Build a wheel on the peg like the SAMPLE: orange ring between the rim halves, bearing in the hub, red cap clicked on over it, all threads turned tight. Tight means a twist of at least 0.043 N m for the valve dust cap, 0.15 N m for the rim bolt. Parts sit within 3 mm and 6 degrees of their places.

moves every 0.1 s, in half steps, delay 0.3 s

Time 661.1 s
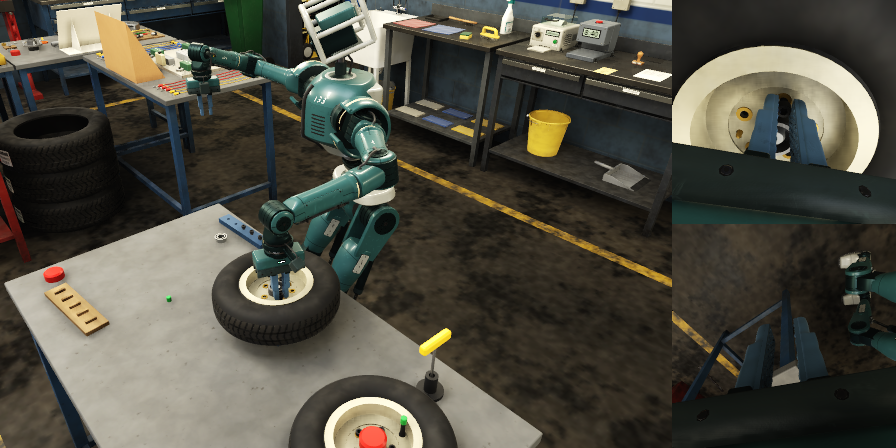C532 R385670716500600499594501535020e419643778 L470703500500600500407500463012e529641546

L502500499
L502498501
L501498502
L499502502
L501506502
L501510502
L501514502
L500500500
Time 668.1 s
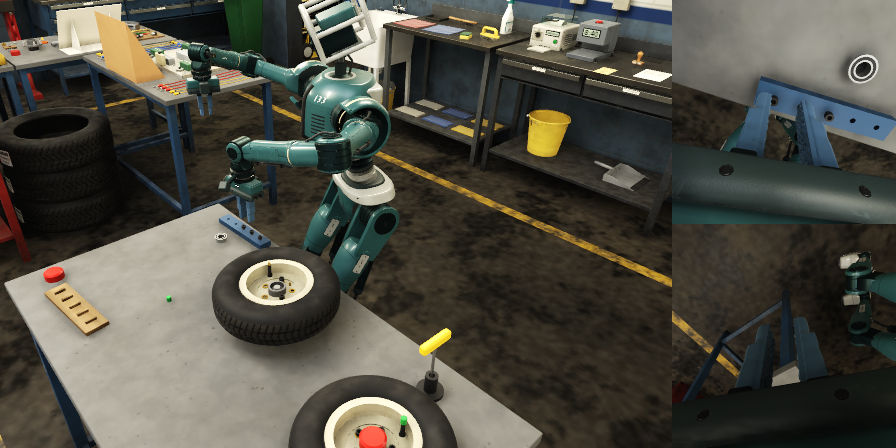C532 R385670716500600499594500535020e419643778 L436704590500600499427501568025e498633550

L493538520502508501500
L497520505
L498506501
hold
L500500500
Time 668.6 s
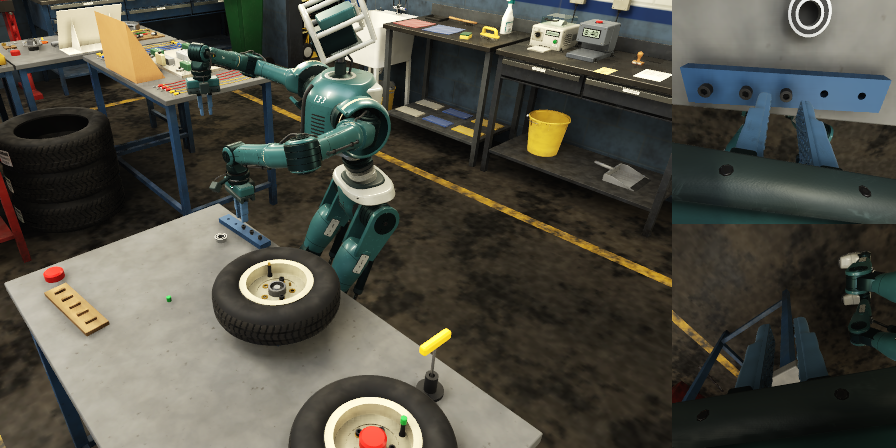C532 R385670716500600499594501535020e419643778 L430716608501600500443500582025e481638557

L500502500
L501516502
L503528503498500501500
L502530501e493504504
L500522500
L500512500
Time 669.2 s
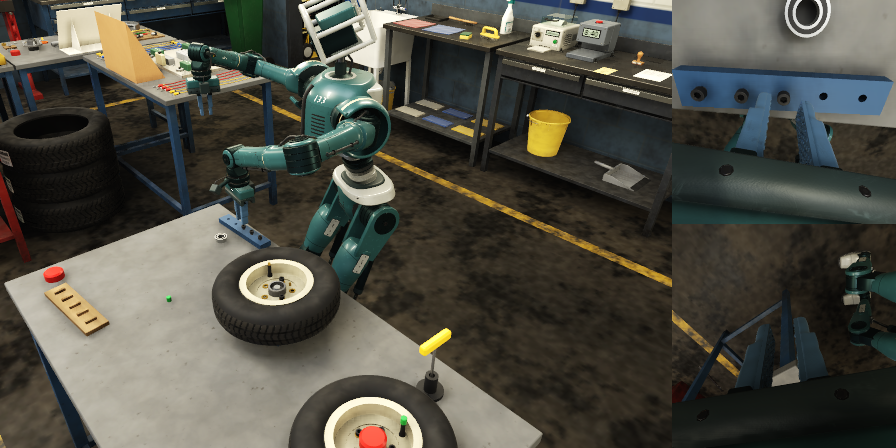C532 R385670716500600499594501535020e419643778 L430718608500600500443500582025e481639557

L500504500500500500475
hold
L500500500
hold
L500496500
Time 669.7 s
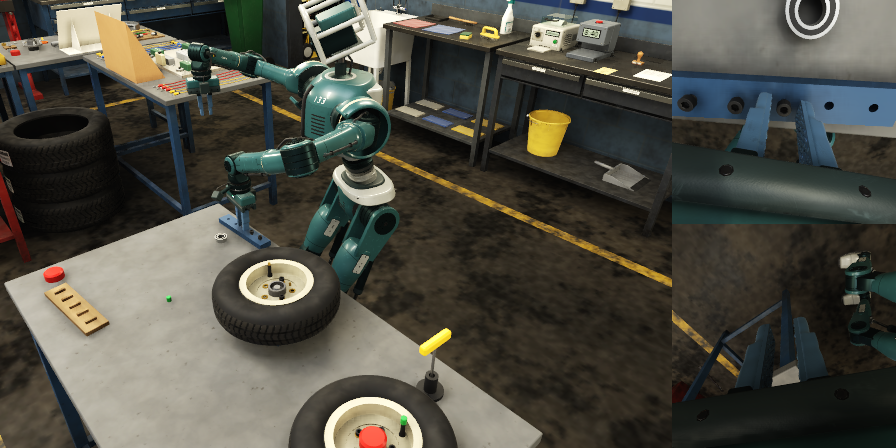C532 R385670716500600499594500535020e419643778 L430723608500600500443500582019e479640558

L500480500
L501458498500498500500
L505436486500492500500
L510424468500480500500
L522428432500460500500
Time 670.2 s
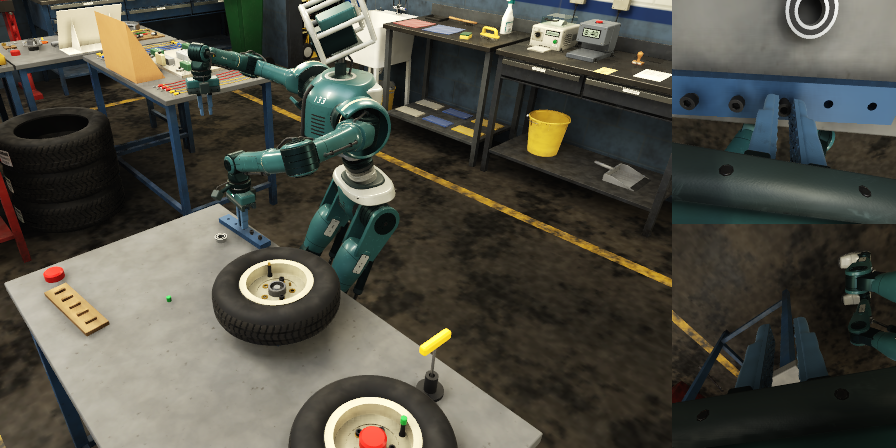C532 R385670716500600499594500535020e419643778 L430721608500600500443500582012e480639558

L530438401500442500500
L536450385502432499500e599488466
L539456378500426500500
L540460376499426498500
L538460375499426498500
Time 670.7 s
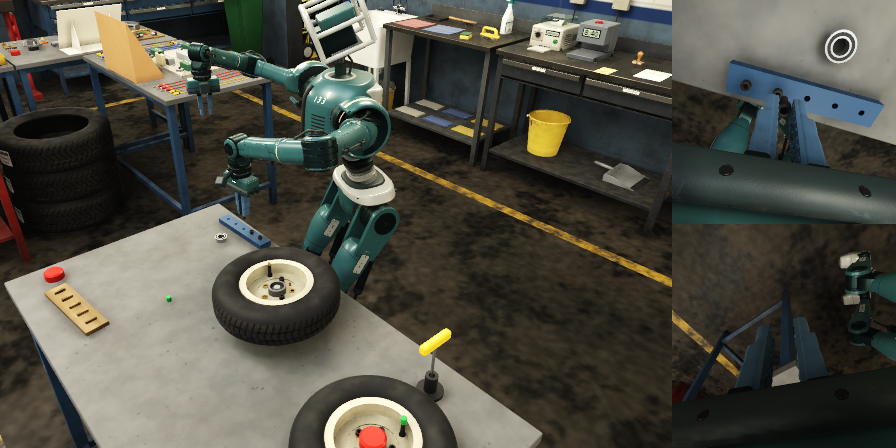C532 R385670716500600499594500535020e419643778 L434703594499600500422500563012e495633551

L538460375500426500500
L538460376498426501500
L536460377498426499500e543504499
L536462375499426498500e529498501
L536462375499426498500e519498501
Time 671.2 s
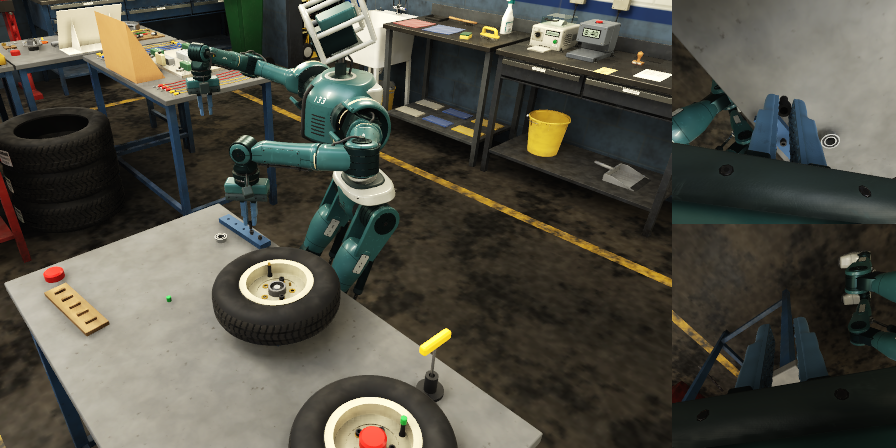C532 R385670716500600499594500535020e419643778 L445691561499600501400499498012e519635546

L537468379498428499500e511498501
L532492393498438499500e500498500
L524518411498448501500
L515544440498466501500
L508560467498482499500
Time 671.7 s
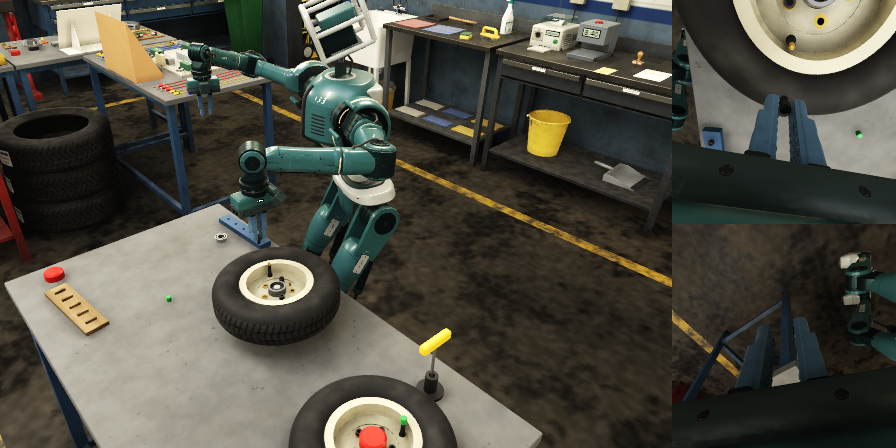C532 R385670716500600499594500535020e419643778 L455681527500600501425500434012e527635546

L502560485498492499500
L500552494
L499542498
L500534500
L500520500
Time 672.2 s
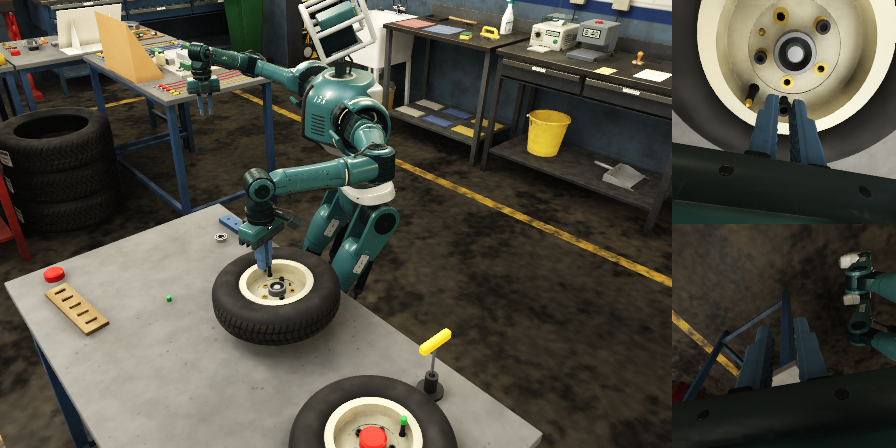C532 R385670716500600499594501535020e419643778 L459692513500600500447500416012e527638546

L500508500
hold
hold
hold
L498502499500498500500
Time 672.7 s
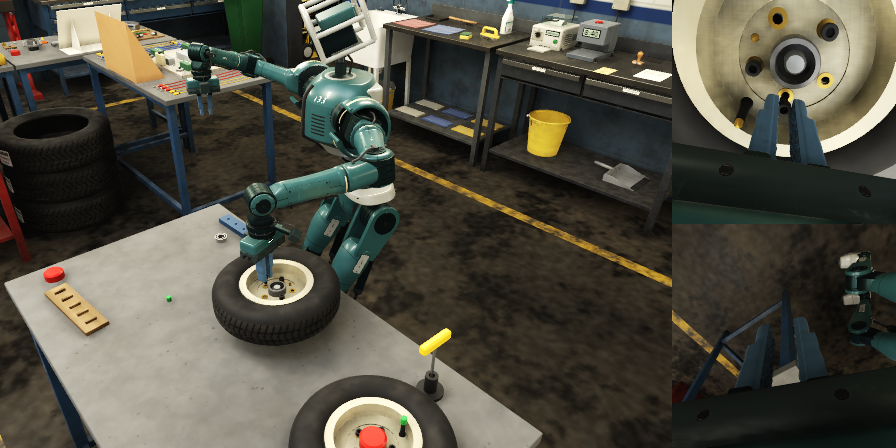C532 R385670716500600499594500535020e419643778 L459700513500600500446500416012e527640546

L497506497
L497508497500498500500
L498508499
L498508501
L501508502
L500508500
L500508500
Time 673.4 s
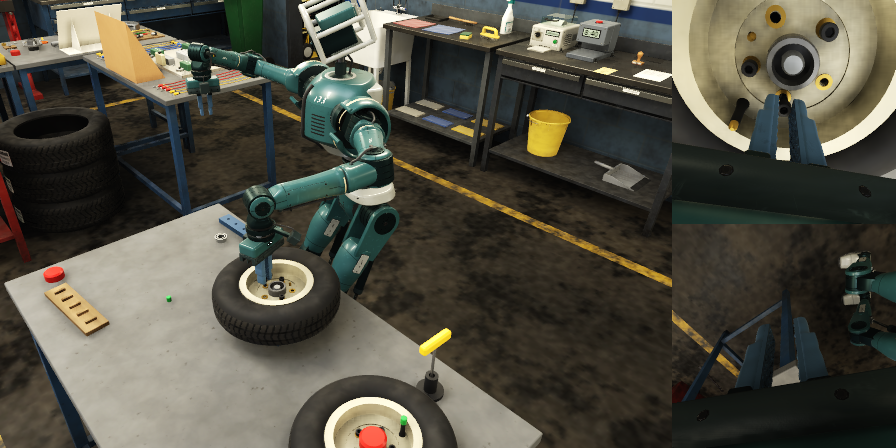C532 R385670716500600499594500535020e419643778 L459701512500600500448500415012e526640545

L500508500
L500508500
L500512500
L500502500
hold
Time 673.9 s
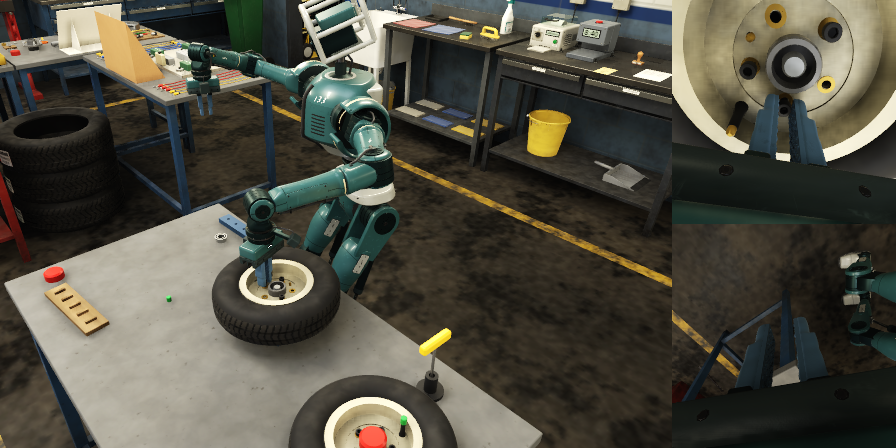C532 R385670716500600499594501535020e419643778 L459703512500600500448500415012e526640545

hold
hold
hold
hold
hold
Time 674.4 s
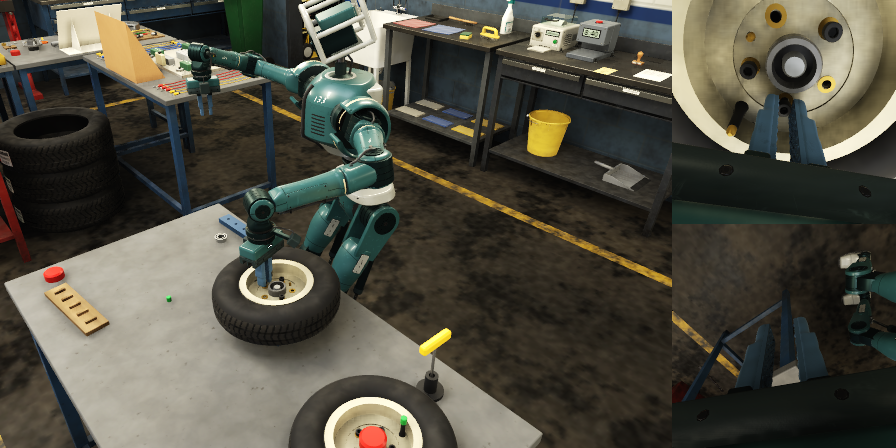C532 R385670716500600499594501535020e419643778 L459703512500600500448500415012e526641545

L500500500
L500498500
hold
L498500499
L498504499
L498508501
L498512501
L499500498
L500500500
hold
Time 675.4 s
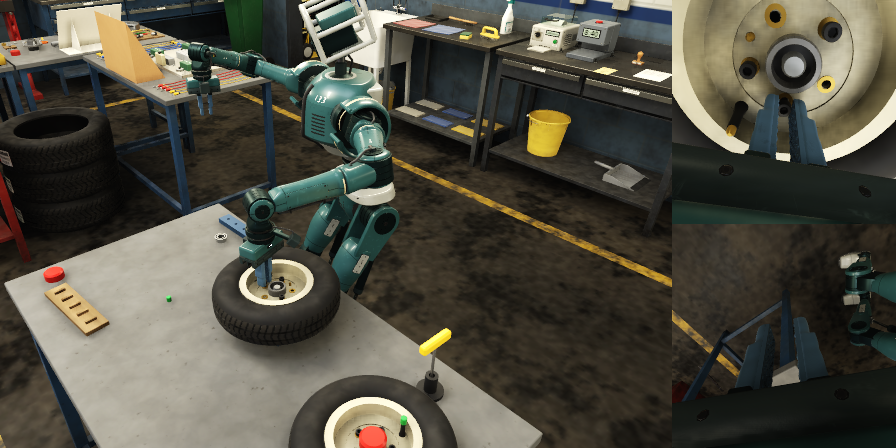C532 R385670716500600499594501535020e419643778 L459703512500600499448500415012e526640545

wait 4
L498500501
L498498501
L499498502502502501500
L499498504
L499504504
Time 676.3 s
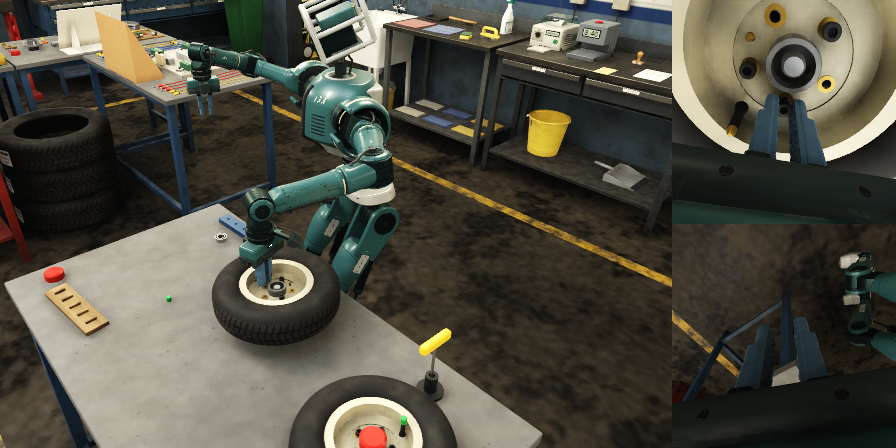C532 R385670716500600499594501535020e419643778 L458703512500600500448500415012e526641545

L499508502
L499512502
L500500500
L501500502
hold
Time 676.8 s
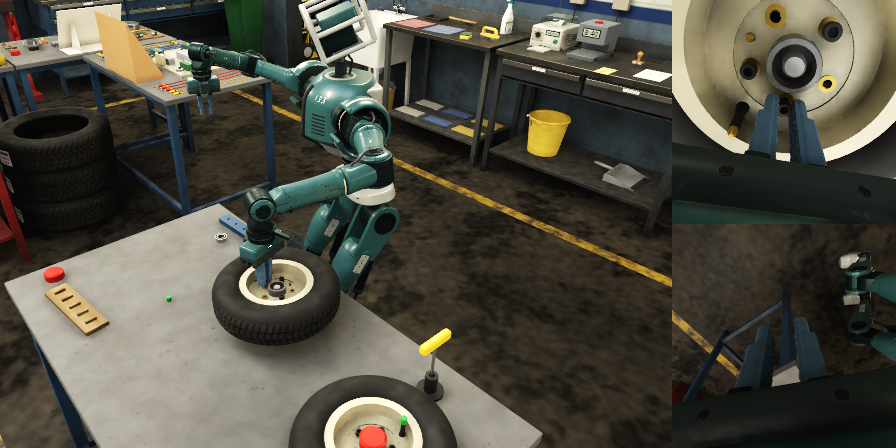C532 R385670716500600499594501535020e419643778 L459703513500600500447500415012e526641545

L499500502
hold
hold
hold
L499498502
hold
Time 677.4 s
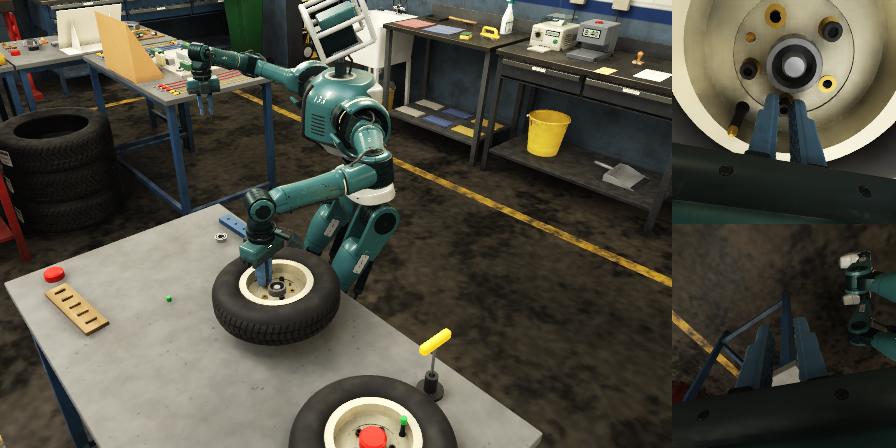C532 R385670716500600499594501535020e419643778 L459703513500600500447500415012e526641545

L497498505
hold
L497502505502500499500
L497508505
L497512505
L500500500500500500500
L499500502
L499500502
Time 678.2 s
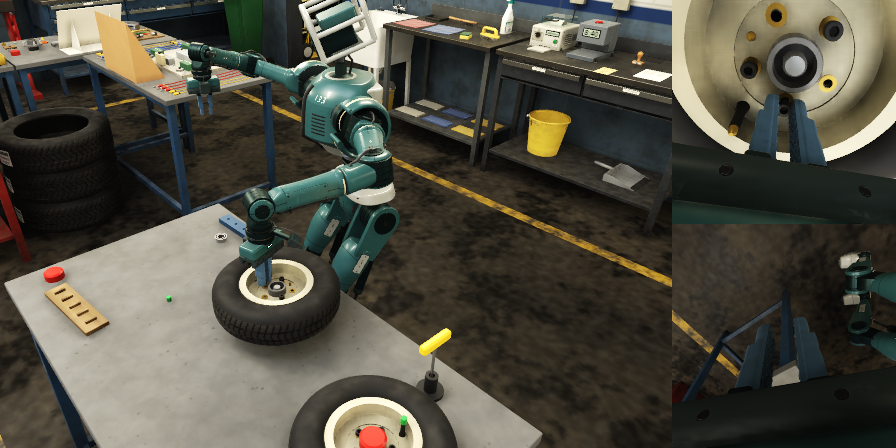C532 R385670716500600499594501535020e419643778 L458703513500600500447500415011e526641545

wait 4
L499498504
hold
L499498502
L501498502
L501502502502500501500
L501508502
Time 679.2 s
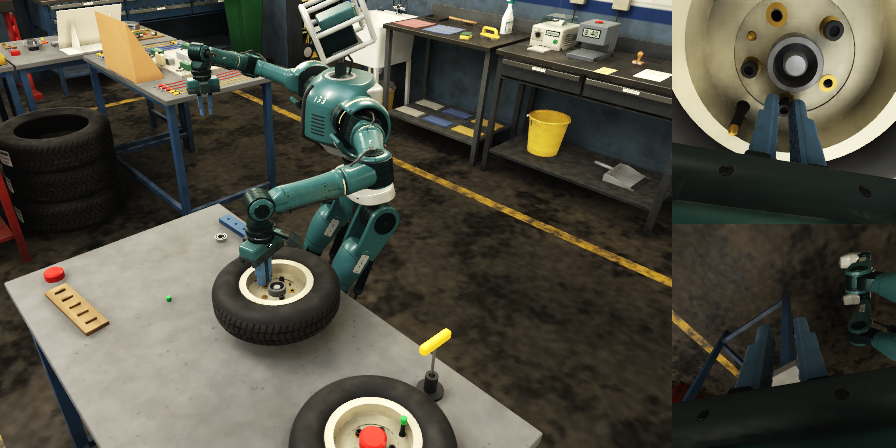C532 R385670716500600499594500535020e419643778 L458703513500600500447500415011e526641545

L501512502
L500500500500500500500
hold
hold
hold
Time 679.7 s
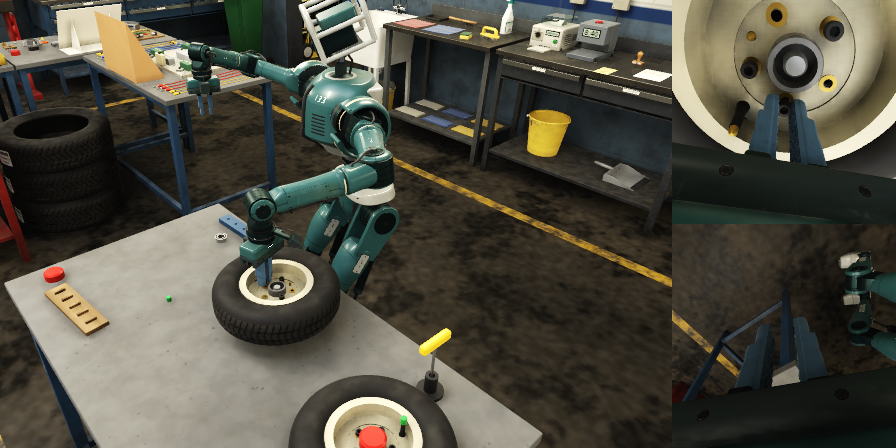C532 R385670716500600499594501535020e419643778 L458703513499600500447500415011e526641545

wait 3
L501500502502500499500
L501498502
hold
L500498500499500498500
L499502498
L499506498
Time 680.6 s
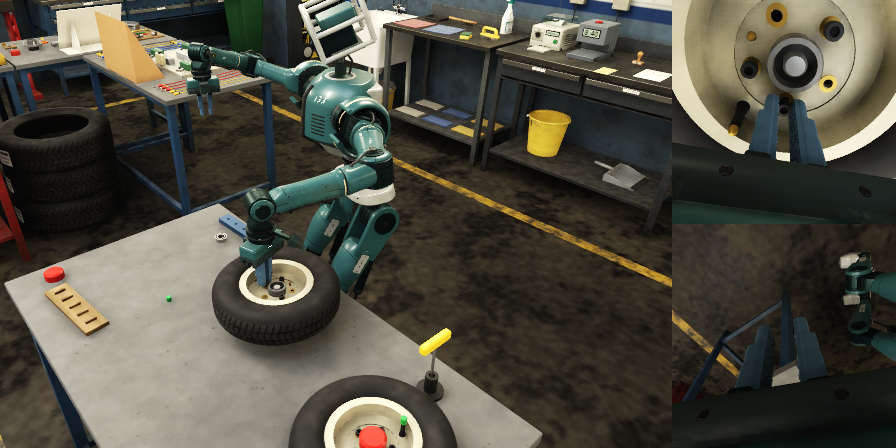C532 R385670716500600499594500535020e419643778 L459703513500600501447500415011e526641545

L500510500
L500514500
L500500500
hold
L499502498
